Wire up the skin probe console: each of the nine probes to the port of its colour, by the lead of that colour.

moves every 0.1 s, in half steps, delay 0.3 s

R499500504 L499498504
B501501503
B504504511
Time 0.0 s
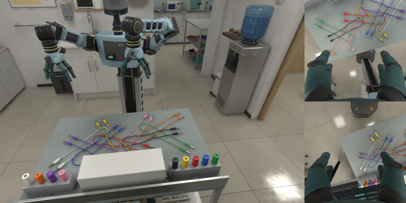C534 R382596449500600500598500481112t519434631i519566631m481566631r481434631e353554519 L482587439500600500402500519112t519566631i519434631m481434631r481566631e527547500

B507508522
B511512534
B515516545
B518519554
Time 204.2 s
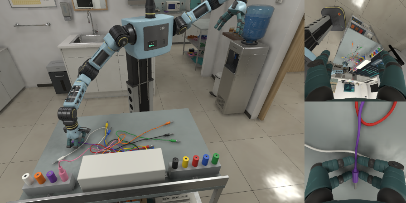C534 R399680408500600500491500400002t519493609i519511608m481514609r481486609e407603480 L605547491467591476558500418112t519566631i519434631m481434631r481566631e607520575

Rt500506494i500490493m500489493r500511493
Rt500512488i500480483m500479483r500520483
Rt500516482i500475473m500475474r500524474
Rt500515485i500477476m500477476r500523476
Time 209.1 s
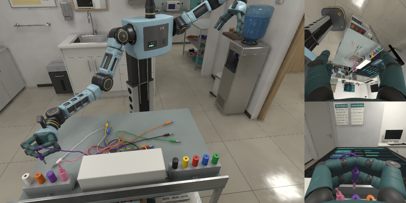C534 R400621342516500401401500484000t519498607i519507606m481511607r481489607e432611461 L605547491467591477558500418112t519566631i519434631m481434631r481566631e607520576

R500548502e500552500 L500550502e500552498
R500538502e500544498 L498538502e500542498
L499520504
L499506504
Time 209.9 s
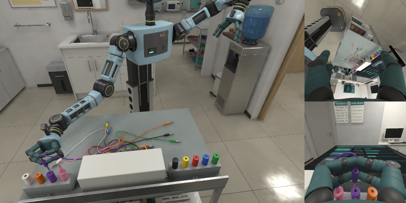C534 R400631342516500401401500484000t519498607i519507606m481511607r481489607e432621461 L605557491467591477558500418112t519566631i519434631m481434631r481566631e607530576

R505512491504500516500
R505516491504500516500
R503518495
R502516500
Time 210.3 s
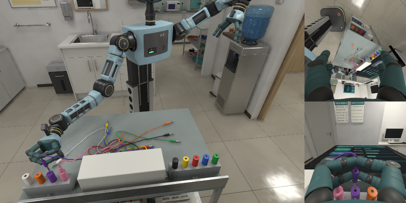C534 R400632341516501401401496484000t519498607i519507606m481511607r481489607e432620460 L605557491467591477558500418112t519566631i519434631m481434631r481566631e607530576

R500516502
R501516504 L501500504
R501516504
hold
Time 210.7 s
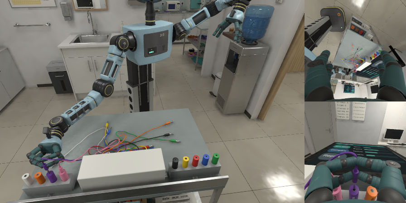C534 R401635340515503401402492484000t519498607i519507606m481511607r481489607e432619459 L605557491467591477558500418112t519566631i519434631m481434631r481566631e607530576

hold
hold
R500506502
R500514502
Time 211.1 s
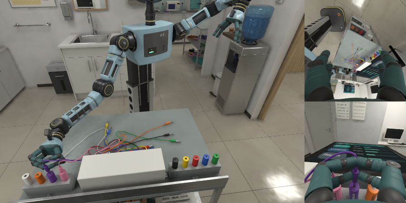C534 R401637341515503401402492484000t519498607i519507606m481511607r481489607e432619458 L605557491467591477558500418112t519566631i519434631m481434631r481566631e607530576

R500522502
R500528502
R500530500
R500530502
R500532502
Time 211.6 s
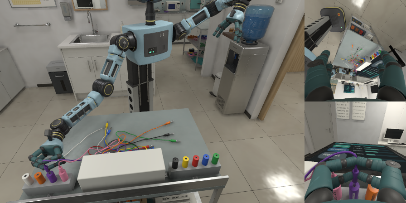C534 R401639341515503401402492484000t519498607i519507606m481511607r481489607e432618458 L605557492467591476558500418112t519566631i519434631m481434631r481566631e607530576

R500534500
R500532498
hold
hold
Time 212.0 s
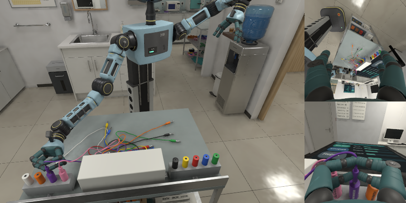C534 R401640341515502401402492485000t519498607i519507606m481511607r481489607e431616456 L606557493467591476558500418112t519566631i519434631m481434631r481566631e607530575

hold
hold
hold
R500508500t500512488i500481480m500480480r500520480
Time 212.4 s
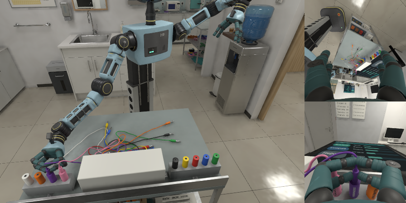C534 R401643341515503401402492484000t519498607i519507606m481511607r481489607e431616455 L606557492467591476558500418112t519566631i519434631m481434631r481566631e607530575

R500502502t500502496i500491492m500488491r500511491
Rt500489501i500505501m500501500r500498500
Rt500485502i500511503m500507502r500493502
R500502502t500485502i500513503m500507502r500493502
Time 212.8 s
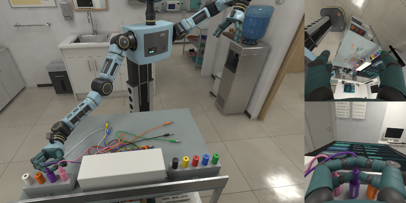C534 R401643341515503401402492484000t519498607i519507606m481511607r481489607e431616455 L606557492467591476558500418112t519566631i519434631m481434631r481566631e607530575

R499500504t500490502i500511502m500507502r500493502
R496492517t500497501i500504501m500504501r500497501
R494488533498500502500m500501500
R495486551499498510500t500502500i500499500m500499500r500501500
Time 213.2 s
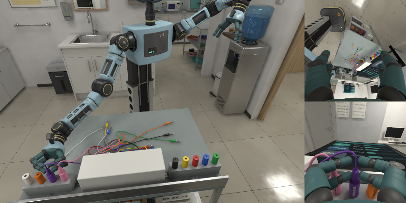C534 R401643340515504401402492484018t519482609i519516609m481517609r481483608e432617456 L605557491467591477558500418112t519566631i519434631m481434631r481566631e607530575

R494482561499498522500i500499500
R500482559500494546500
R507484550501488568500
R518486540499482583500
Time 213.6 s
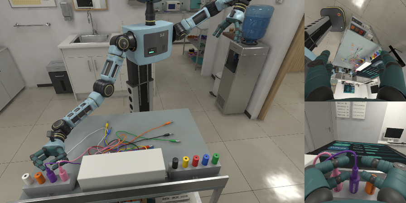C534 R400642346516504401402489484021t519482609i519519609m481519609r481481609e432623464 L605557491467591477558500418112t519566631i519434631m481434631r481566631e607530576

R525488535498476587500
R533490534498472587500
R537490533496468585500
R541490533495464583500
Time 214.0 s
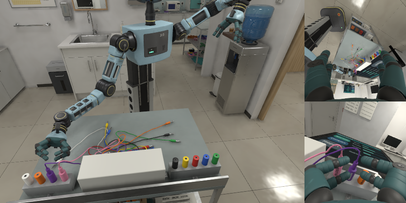C534 R401639354519512403415453478020t519482609i519518609m481518609r481482609e430627474 L605557491467591477558500418112t519566631i519434631m481434631r481566631e607530576

R547490534493460582500
R553492535491456580500
R558494536489452578500
R564494538484450577500
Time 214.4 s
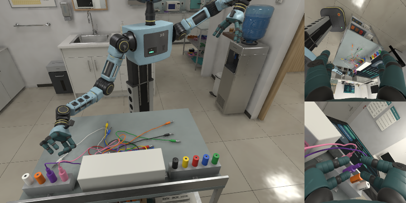C534 R407638359527521406448421468020t519482609i519518609m481518609r481482609e427627479 L605557491467591477558500418112t519566631i519434631m481434631r481566631e607530575

R568494539484448573500
R574498540482444571500
R578498542479442569500
R583500545477440568500
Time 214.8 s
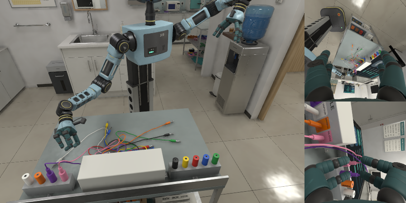C534 R417638364539531413499406466020t519482609i519518609m481518609r481482609e422626484 L605557491467591477558500418112t519566631i519434631m481434631r481566631e607530575

R587500547475440564500
R594502550474438562500
R600504551474436560500
R604506554474434560500
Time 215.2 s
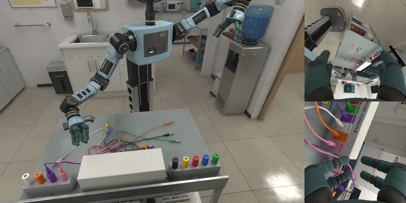C534 R430638371550541424546413484020t519482609i519518609m481518609r481482609e419625488 L605557491467591477558500418112t519566631i519434631m481434631r481566631e607530575

R609510558474434558500
R613512559473432556500
R618514563473432556500
R624516566475430556500
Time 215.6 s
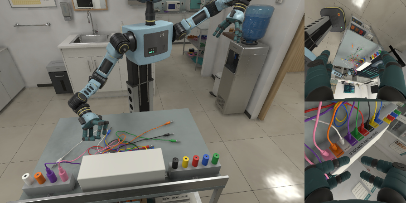C534 R449639381559552439577440523020t519482609i519518609m481518609r481482609e414622491 L605557491467591477558500418112t519566631i519434631m481434631r481566631e607530575

R626518567478430558500
R631520571480430557500
R633522573484430559500
R633526573488432558500
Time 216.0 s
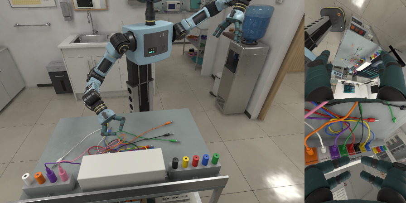C534 R467642390561563452576469556020t519482609i519518609m481518609r481482609e411620489 L605557491467591477558500418112t519566631i519434631m481434631r481566631e607530575

R629528571492434560500
R621530570496436559500e570486375
R614532565500438561500e608508388
R612534563504438562500e642524406
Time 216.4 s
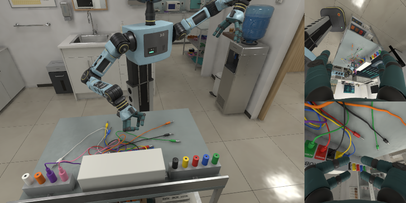C534 R492647404551581470548502588020t519482609i519518609m481518609r481482609e411612471 L605557491467591477558500418112t519566631i519434631m481434631r481566631e607530576

R611536561509438563500
R599538557514438559500
R581540547517442552500
R551544531515456534500
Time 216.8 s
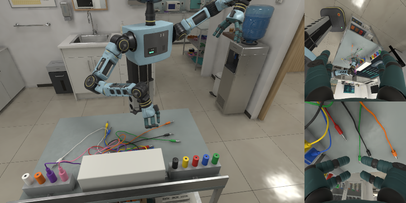C534 R509653414531594483516512598020t519482609i519518609m481518609r481482609e425614457 L605557491467591477558500418112t519566631i519434631m481434631r481566631e607530576

R525544517509472519500
R505534507505488505500
hold
hold
